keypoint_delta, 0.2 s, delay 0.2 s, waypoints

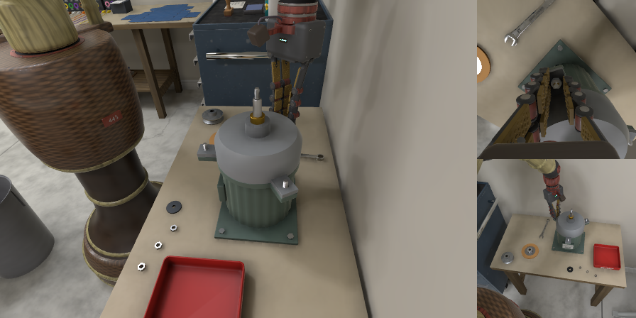R 81 290 460, -4 100 -7, 61 -3 -79, 18. Camera 1191, -4 66 75, 100 6 0

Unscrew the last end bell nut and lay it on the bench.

R501498500500501506497499494
